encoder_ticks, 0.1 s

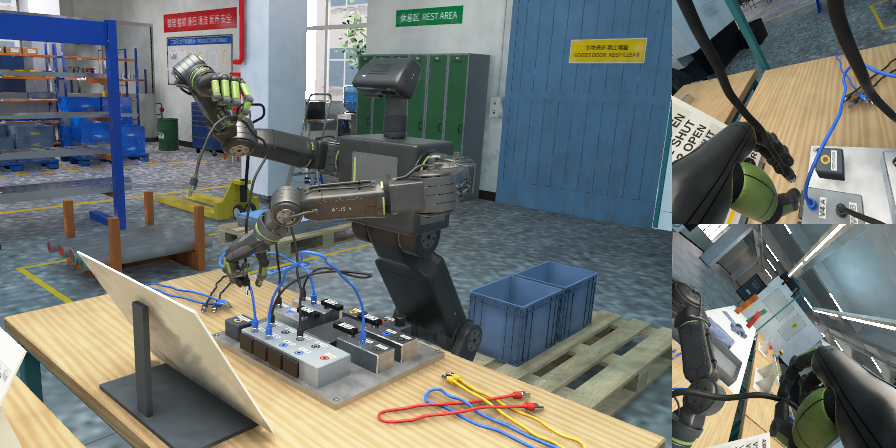R joints 102 13 -56 50 123 -69 -53, 578 48 526, 21 58 -79, -7 81 58, 0, tips 18 35 107, 22 52 109, 6 45 63, -10 43 56, -22 42 51. L joints 93 31 -100 77 119 -50 -18, 549 52 181, -21 -13 -97, -54 84 0, 25, tips 15 -27 124, 23 -67 125, 6 -66 125, -10 -41 65, -21 -39 59. Torso joints 450. Base. Camera 1316 1103 612, -68 -70 -23, -72 69 3
3204,2195,1412,2611,3451,1268,1440,0,18,35,107,22,52,109,6,45,63,-10,43,56,-22,42,51,3111,2400,915,2918,3404,1474,1843,25,15,-27,124,23,-67,125,6,-66,125,-10,-41,65,-21,-39,59,450,0,0,2048

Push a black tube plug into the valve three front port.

3204,2195,1412,2611,3451,1268,1440,0,18,43,103,21,44,104,6,45,63,-10,42,56,-21,41,51,3109,2393,917,2910,3404,1473,1842,19,15,-30,124,23,-63,125,6,-61,125,-10,-41,65,-21,-39,58,450,0,0,2048
